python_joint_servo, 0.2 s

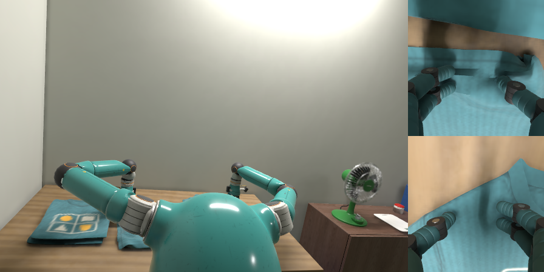R joints 97 65 -57 82 86 -96 -149, 598 -271 28, 0 0 -100, -99 -14 0, 50, tips 0 -34 145, 12 33 147, -12 33 147. L joints 104 83 -73 105 -84 84 54, 511 295 28, -1 -1 -100, 99 13 -1, 51, tips 0 34 146, 12 -33 146, -12 -33 146. Torso joints 357. Base. Camera -677 250 669, 96 -23 -18, -21 -97 14
right.servo_j([1.696, 1.129, -0.986, 1.430, 1.493, -1.671, -2.605])
right.gripper.move(0.050)
right.move_thumb(0.000, -0.034, 0.145)
right.move_index(0.012, 0.033, 0.147)
right.move_middle(-0.012, 0.033, 0.147)
left.servo_j([1.809, 1.446, -1.282, 1.833, -1.459, 1.465, 0.940])
left.gripper.move(0.051)
left.move_thumb(0.000, 0.034, 0.146)
left.move_index(0.012, -0.033, 0.146)
left.move_middle(-0.012, -0.033, 0.146)
torso.move(0.357)
base.move(0.000, 0.000, 0.000)

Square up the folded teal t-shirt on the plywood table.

right.servo_j([1.692, 1.128, -0.987, 1.429, 1.491, -1.668, -2.606])
right.move_thumb(0.000, -0.034, 0.146)
right.move_middle(-0.012, 0.034, 0.147)
left.servo_j([1.805, 1.445, -1.283, 1.834, -1.462, 1.461, 0.941])
left.move_thumb(0.000, 0.035, 0.145)
left.move_index(0.012, -0.034, 0.146)
left.move_middle(-0.012, -0.034, 0.146)
